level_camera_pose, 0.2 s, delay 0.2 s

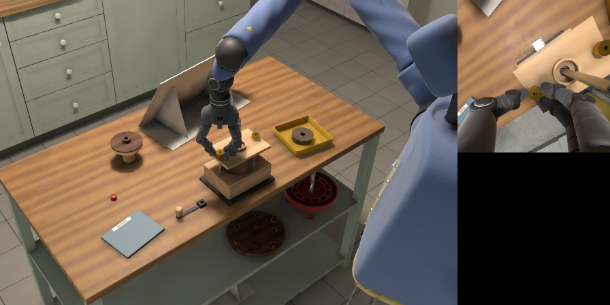R -14 1102 1317, -1 100 1, 100 1 0, 21, tips 0 -22 176, 15 21 178, -15 21 178. Camera 2122, 1 64 76, 100 -1 0
R497775579499600501600501500021t500500500i500500500m500500500

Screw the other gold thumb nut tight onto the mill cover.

R497775579500600500600500498000t500520492i500485495m500485495
